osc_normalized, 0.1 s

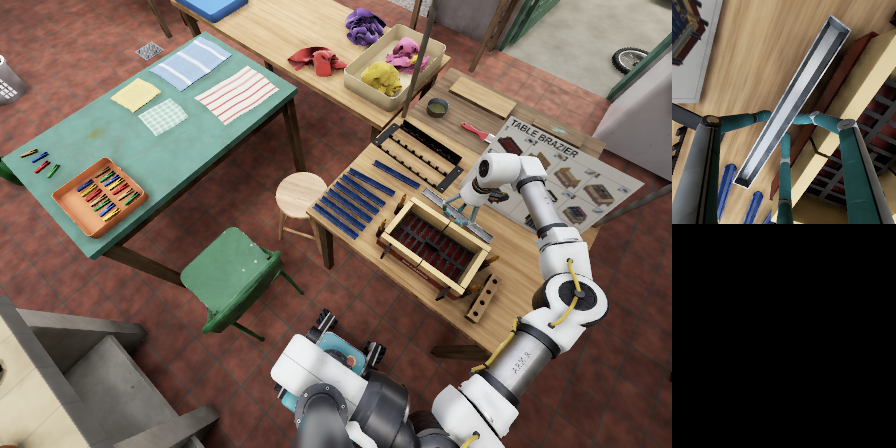R 701 -100 62, 0 0 -100, -98 21 0, 32, tips 0 -28 199, 15 12 198, -15 12 198. Base. Camera 107 26 970, 34 22 -91, 53 -85 -1

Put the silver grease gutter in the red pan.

[-0.096, 0.013, 0.088, 0.003, -0.002, 0.014, 0.81, 0.000, 0.000, 0.000, 0.000, 0.000, 0.000, 0.000, 0.000, 0.000, 0.000, 0.000, 0.000]
